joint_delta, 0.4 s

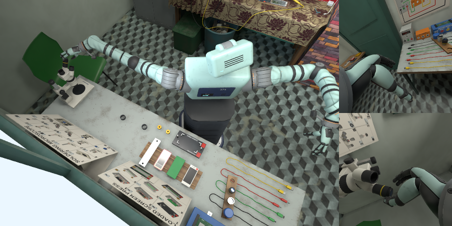R joints -40 51 116 47 99 -59 -59, -153 -904 271, 0 -74 -67, 56 -55 61, 45, tips 13 10 104, 18 68 105, 3 68 106. L joints -28 81 56 119 117 -76 49, 403 435 229, 5 -31 -95, -99 -10 -2, 81, tips 13 10 103, 18 -89 104, 3 -90 105. Torso joints 169. Base. Camera 711 -192 1159, -46 -6 -89, -2 100 -5

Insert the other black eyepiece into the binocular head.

R511473493599497437572501t500500500i500501500m500501500 L500500498500499501500500 B500500500
